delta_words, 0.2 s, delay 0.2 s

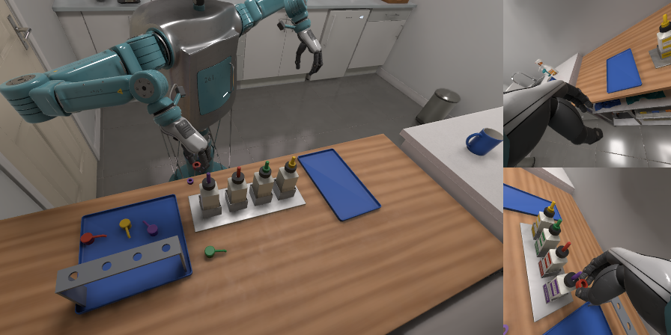R -105 492 438, -1 100 0, 82 1 -57, 15, tips 16 32 124, 23 63 125, 7 62 125. L 258 431 932, 0 100 0, -82 0 58, 46, tips 15 -16 124, 23 -77 125, 6 -77 126. Base. Camera 710, 7 75 66, 100 -10 0

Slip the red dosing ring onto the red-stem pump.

R right 95 up 16 away 14 tipaway 0 close 15t500510497i499495499m500496499 L right 0 tipaway 0 close 1t500500500i500500500m500500500 B500500500
